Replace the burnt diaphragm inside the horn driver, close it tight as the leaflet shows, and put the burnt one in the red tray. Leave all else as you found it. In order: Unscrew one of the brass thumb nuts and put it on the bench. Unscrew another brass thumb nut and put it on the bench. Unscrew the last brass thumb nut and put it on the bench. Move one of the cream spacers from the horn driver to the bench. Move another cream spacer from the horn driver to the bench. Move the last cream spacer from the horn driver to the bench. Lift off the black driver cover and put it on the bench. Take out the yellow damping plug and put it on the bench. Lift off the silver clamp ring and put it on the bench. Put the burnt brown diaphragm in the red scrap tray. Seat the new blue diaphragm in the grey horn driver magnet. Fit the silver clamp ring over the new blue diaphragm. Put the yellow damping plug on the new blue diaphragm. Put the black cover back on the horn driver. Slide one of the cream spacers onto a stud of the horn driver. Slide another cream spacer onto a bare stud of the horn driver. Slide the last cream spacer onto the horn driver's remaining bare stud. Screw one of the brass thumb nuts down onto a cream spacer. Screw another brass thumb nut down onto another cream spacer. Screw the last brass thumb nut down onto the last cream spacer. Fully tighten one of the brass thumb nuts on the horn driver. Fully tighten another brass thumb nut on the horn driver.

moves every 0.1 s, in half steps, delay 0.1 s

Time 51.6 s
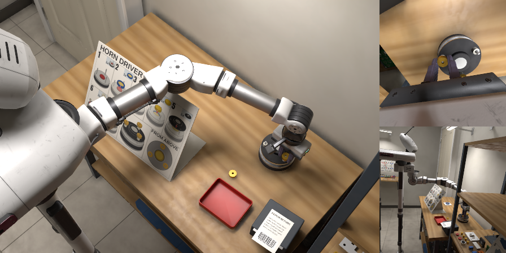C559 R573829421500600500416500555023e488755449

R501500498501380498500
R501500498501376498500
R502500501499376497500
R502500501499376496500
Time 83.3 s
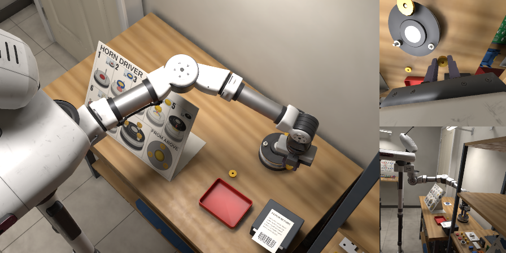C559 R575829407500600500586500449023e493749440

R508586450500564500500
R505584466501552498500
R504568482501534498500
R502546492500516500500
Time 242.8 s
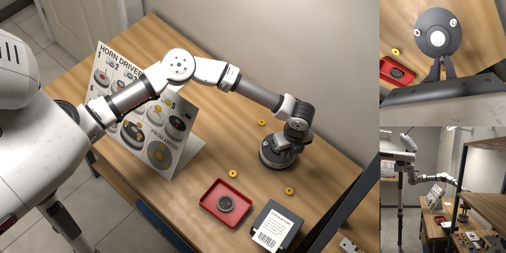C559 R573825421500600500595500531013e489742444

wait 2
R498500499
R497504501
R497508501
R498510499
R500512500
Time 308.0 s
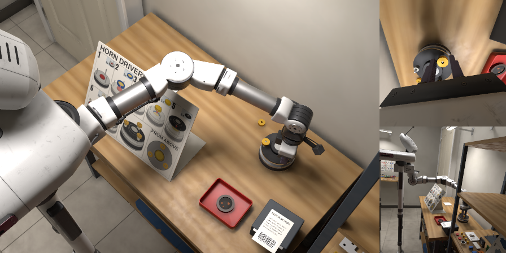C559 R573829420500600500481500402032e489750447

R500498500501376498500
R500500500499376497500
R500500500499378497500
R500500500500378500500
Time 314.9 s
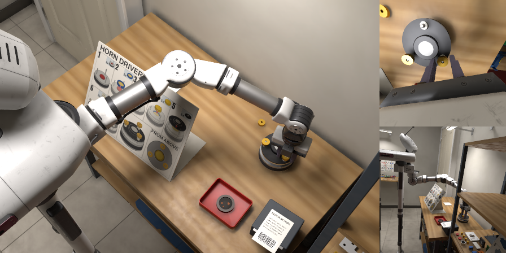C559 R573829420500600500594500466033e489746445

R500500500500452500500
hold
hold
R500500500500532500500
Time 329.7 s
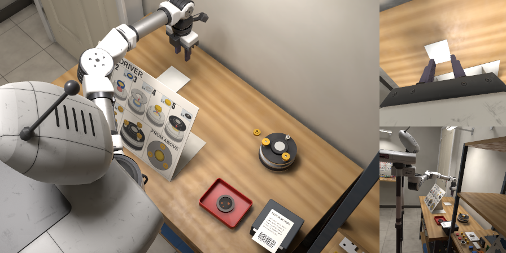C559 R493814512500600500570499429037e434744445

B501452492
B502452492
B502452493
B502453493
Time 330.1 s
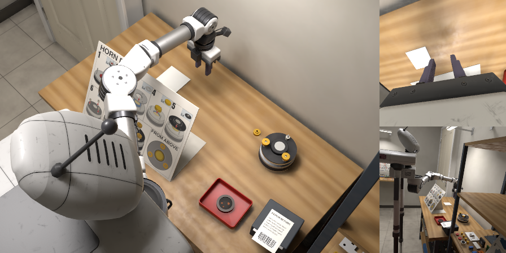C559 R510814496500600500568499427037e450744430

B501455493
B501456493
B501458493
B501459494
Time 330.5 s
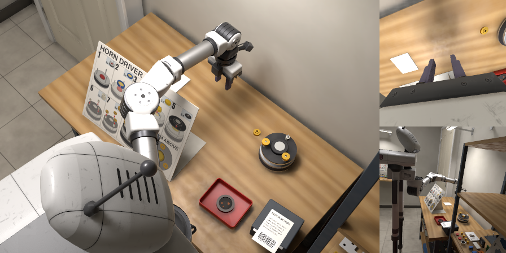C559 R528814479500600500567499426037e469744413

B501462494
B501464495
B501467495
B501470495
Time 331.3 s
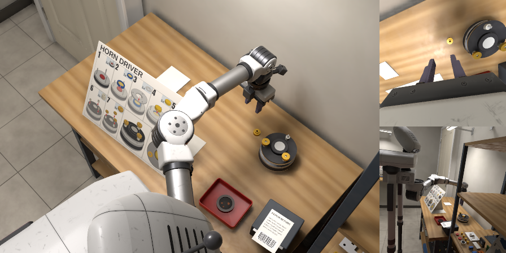C559 R549814459500600500565499424037e487744395

B501487498
B500491499
B500495499
hold
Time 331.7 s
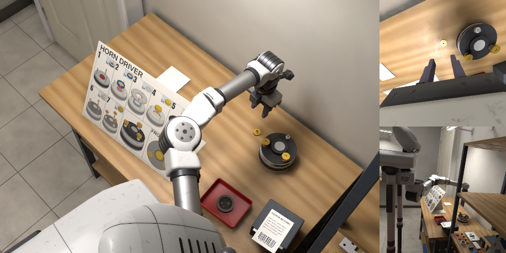C559 R553814455500600500564500423037e491744390

hold
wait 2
E501500
E512500
E536498
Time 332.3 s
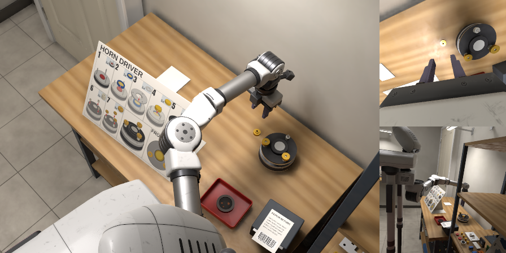C559 R553814455500600499564499423037e491744390

E569496
E603493
E631491
E650490
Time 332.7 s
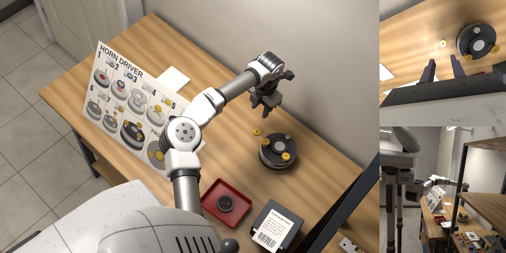C559 R553814455500600499564499423037e491744390

E657490
E651491
E633492
E605493
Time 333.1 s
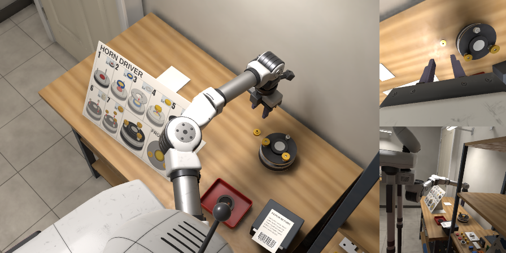C559 R553814455500600499564499423037e491744390

E569495
hold
hold
hold
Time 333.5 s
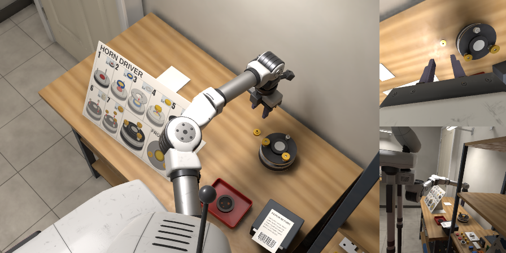C559 R553814455500600499564499423037e491744390

hold
hold
hold
R500514502509500490500
R502530502517500481500
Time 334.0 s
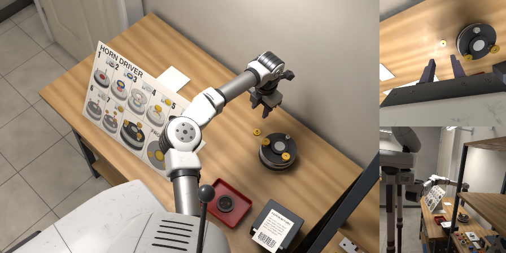C559 R553814455500600499564499423037e491744390

R502542502524502472500
R506546501527502467500
R506552501530502462500
R506554501532502460500
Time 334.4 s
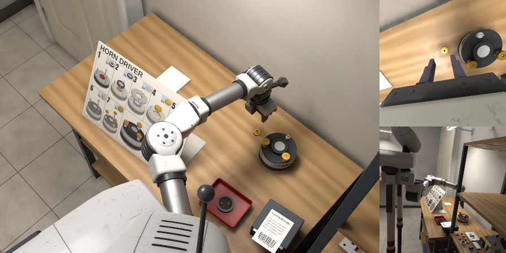C559 R554822455520597517564500423037e474749386

R506556501533502458500
R506554501533502458500
R506550501532502460500
R504544501528502465500
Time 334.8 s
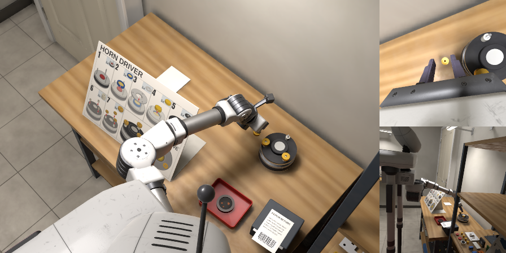C559 R556833456546581537563500422037e459762380

R504540499525502469500
R504532497522500474500
R502518498513500484500
R500506500
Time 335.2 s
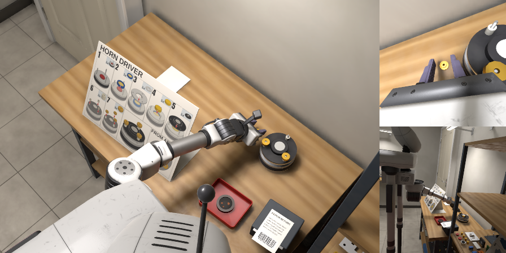C559 R556840456561563549563500422037e452776374

hold
hold
hold
R498512502
R496522503
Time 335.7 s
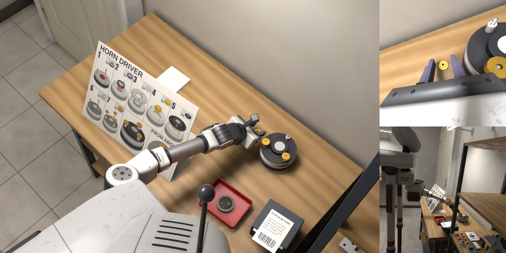C559 R556840456561561550563500422037e452776374

R496526503
R498520500500502500500
R500516500
R500510500500500500483
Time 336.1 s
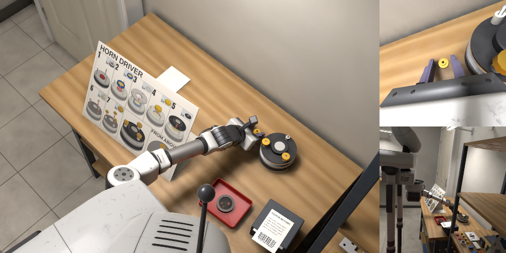C559 R556845456562561549562500422037e453778374

R500508500
hold
hold
hold
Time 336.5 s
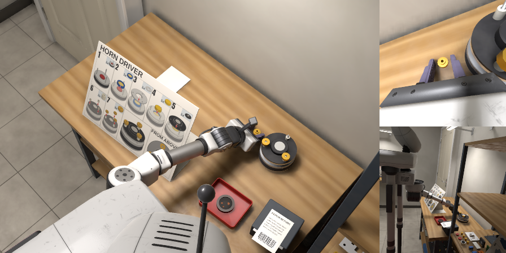C559 R556846456562561549562500422030e453779374

hold
R500500500
R500492500500500500495
R500484500
R500474500
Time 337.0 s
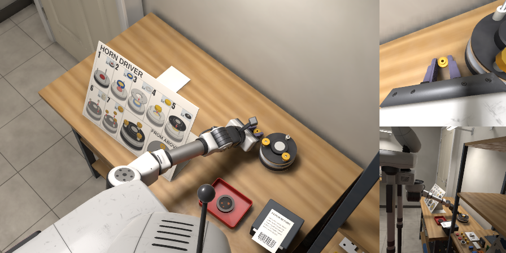C559 R556845456562561549563500422024e453779374

R498472500496500503500
R489482496484496513500
R480498487470492525500
R470506481458488538500
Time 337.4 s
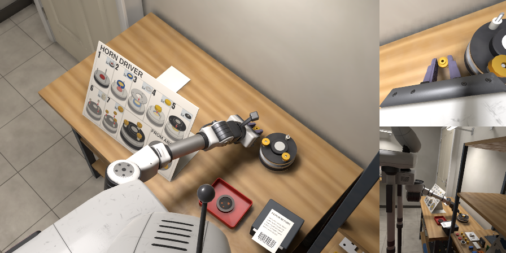C559 R554841456557568546564498423024e453773375

R464506478451486545500
R466504479454488540500
R472502480461490535500
R477502484467490530500
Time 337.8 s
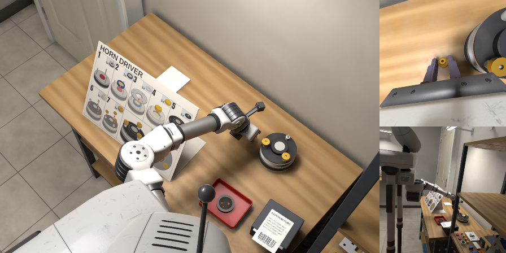C559 R547843451530593522572493431024e465758383

R477500484469490530500
R475500484466490528500
R475498484466490528500
R477498484468492528500
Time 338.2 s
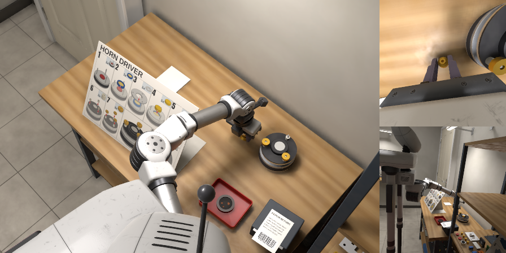C559 R542843447510600500578492437024e475756387

R477498482467492530500
R470496479460488537500
R467494475453486545500
R469492475452486543500
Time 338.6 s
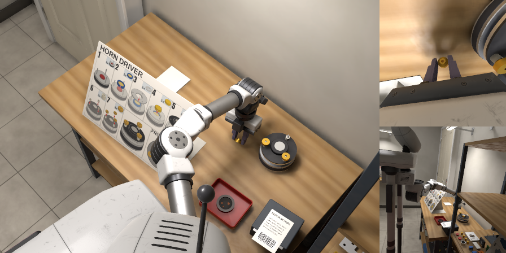C559 R537842443487595473583496445024e491758392

R474494478459490535500
R484506487475494522500
R495518495
R498524500
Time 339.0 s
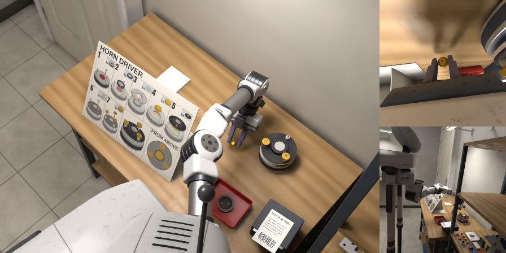C559 R533843440473585454586500450024e505764393

R500520500
R500512500
hold
hold
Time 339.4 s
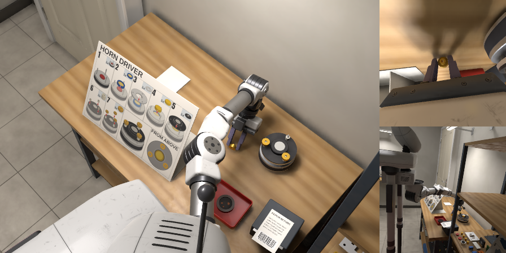C559 R533846440473585454586500449024e506767392

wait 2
R500502500
R500504500
R500504500
R500504502
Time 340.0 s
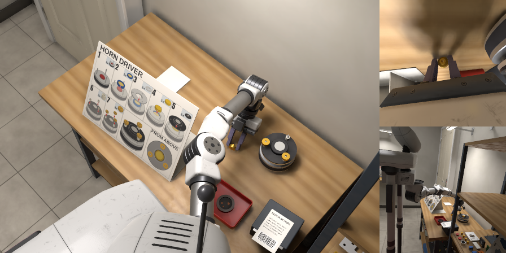C559 R533847440473585454586500450024e507768392

R500504500
R500504500
R500500500
hold
hold
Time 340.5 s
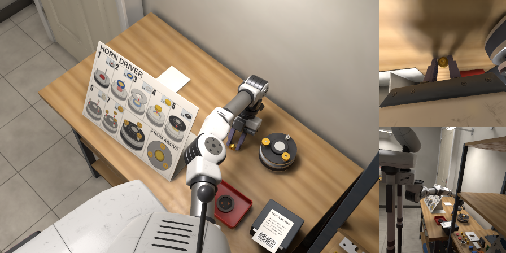C559 R533847440473585454586500450024e507768392

hold
hold
hold
R500500500500500500513
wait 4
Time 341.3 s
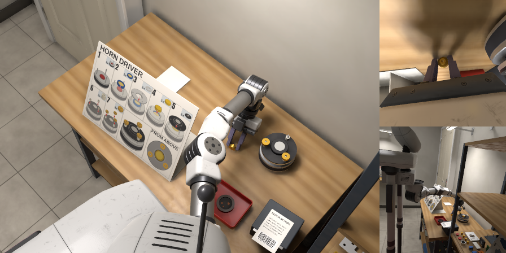C559 R533847440473585454586500450036e507768392

hold
hold
R500494500
R500484500
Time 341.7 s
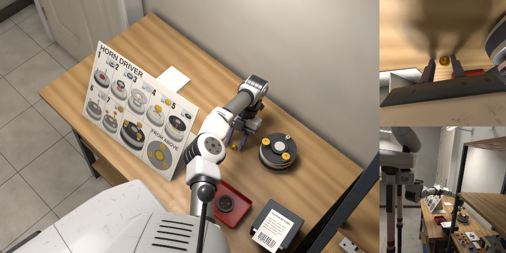C559 R533846440473585454586500449037e507768392

R500472500
R500466500
R500474500511500494500
R498492500526500485500
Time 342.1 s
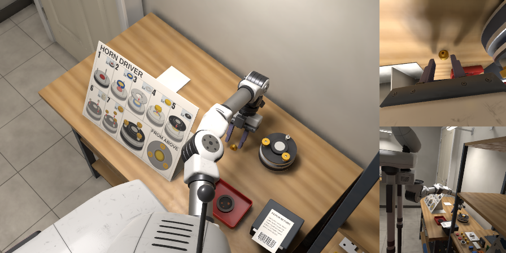C559 R533841440473585455586500449037e505765393

R496502501540500475500
R498506500550500469500
R500504500559500466500
R500502500565500463500
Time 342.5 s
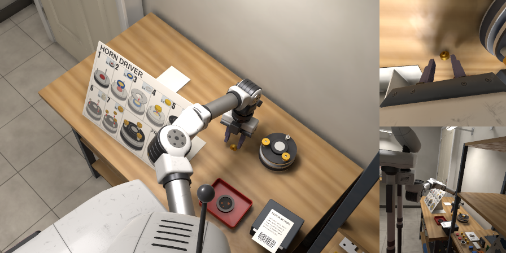C559 R533842440492599488586501450037e478751388

R500498500566500458500
R500496500566502458500e388476438
R502496500562502461500
R504494497557502464500e409528442
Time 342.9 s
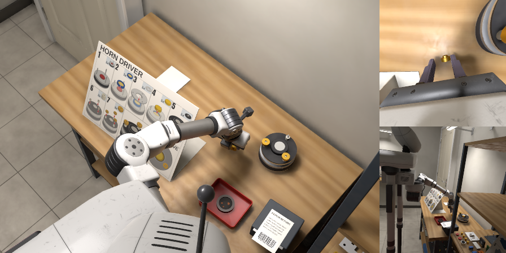C559 R533841441518593533587501450037e455745376

R503494495551502467500
R502494498544502472500
R502494500531500480500
R500496502517500491500
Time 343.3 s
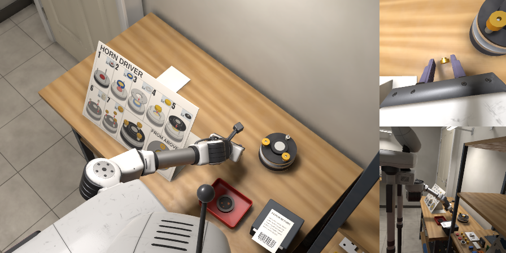C559 R533839440534575557586500449037e443756368

hold
hold
hold
hold
R504512501
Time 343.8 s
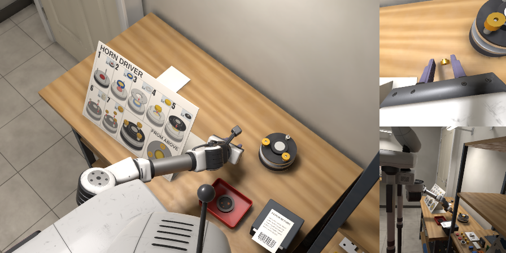C559 R533839440535572560586500449037e439762364

R507522503
R507528503e507518507
R502526502
R500520500
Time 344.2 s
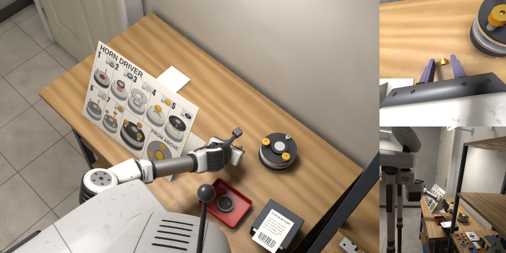C559 R534843441535572560586500449037e440765365

R498514500500500500483
hold
R500502500
hold
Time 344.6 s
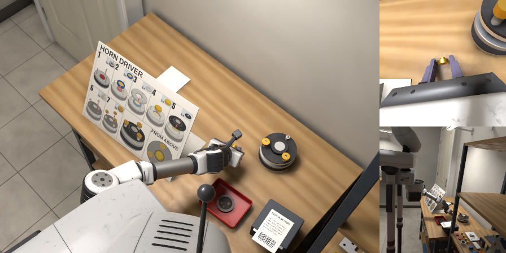C559 R534845441535572560586500449023e441767365

hold
R500494500
R500484500500500500497
R500476500
R500476500496500503500
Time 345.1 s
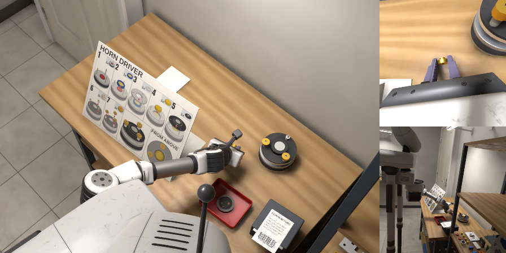C559 R534843441535572560586500449023e440766365

R498488500482500511500
R498500502465498520500
R499504504454498528500e581408559
R498504502447498531500e582448555
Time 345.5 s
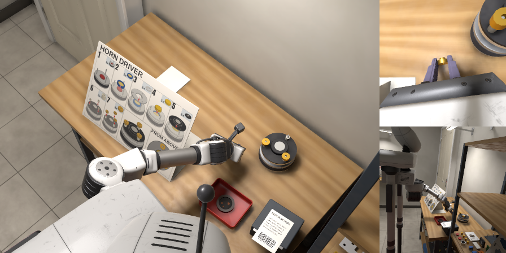C559 R534842441530581551586500450023e446754371

R500502498448500529500
R501500496454500526500
R501502496459500523500
R500502498461500523500
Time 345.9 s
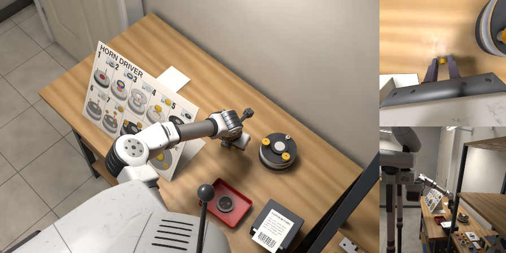C559 R534842441509598517586500450023e464748382

R498502498456498526500
R498498498445498534500
R502494498441500536500
R502494498447500531500
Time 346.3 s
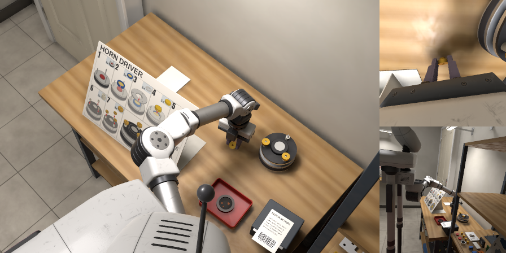C559 R533843440493599488587500450023e478751388

R500500498465500522500
R498510498484500511500
R498518498
R498518500
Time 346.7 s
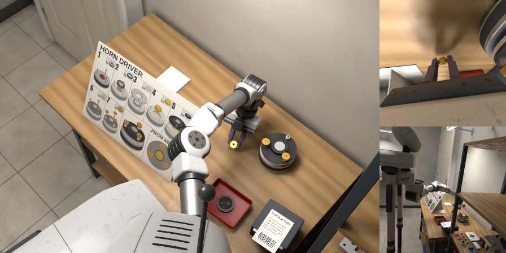C559 R533844439478590462586499450023e497761392

R500512502
hold
R500502500
hold
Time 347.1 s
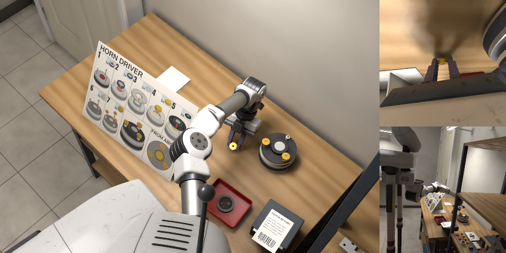C559 R533846440478590462586500449023e498762392

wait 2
R500502500
R500504500
R500504500
R500504500
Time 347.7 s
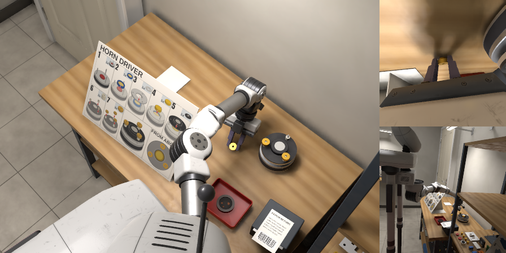C559 R533846440478590462586500450023e498762392

hold
R500504500
hold
R500504500
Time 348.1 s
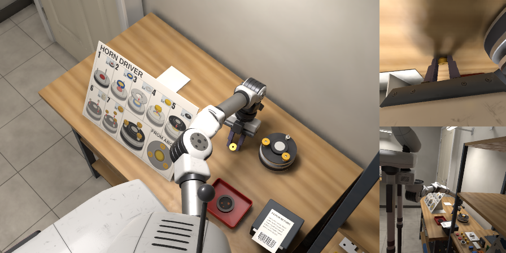C559 R533847440478590462586500449023e498763392

hold
R500504500
R500500500
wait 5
R500500500500500500512
hold
hold
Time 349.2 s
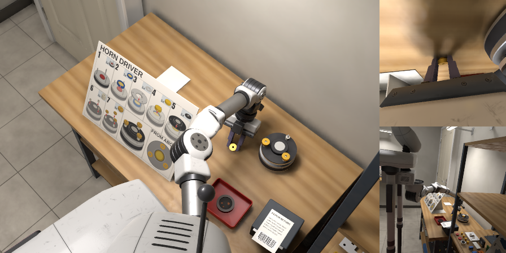C559 R533847440478590462586500450023e498763392

hold
hold
hold
R500498500
R500490500
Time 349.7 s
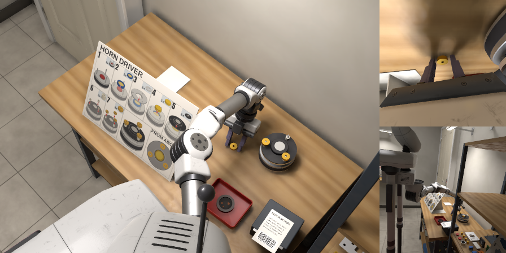C559 R533847440478590462586500450035e498763392

R500480500
R500472500
R502474500504494499500
R502484500514478498500
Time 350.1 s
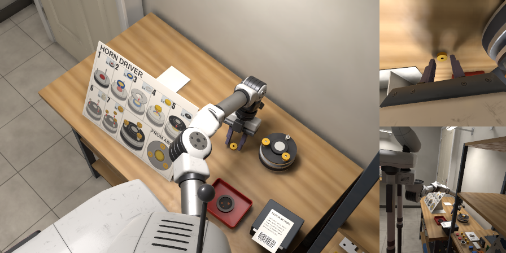C559 R533843440478590462586500450035e496759392

R500496500524460498500
R500502500532444497500
R500502502537438494500
R500502502539436493500
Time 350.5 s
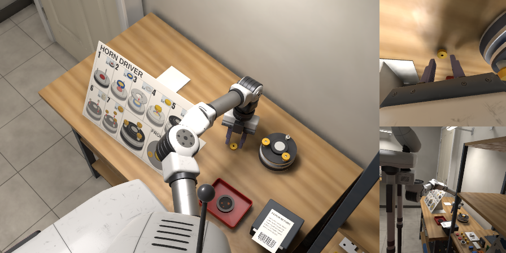C559 R534842440489596474597505478035e484753390

R500502500537438494500
R500500502534446494500
R498500502526458496500
hold
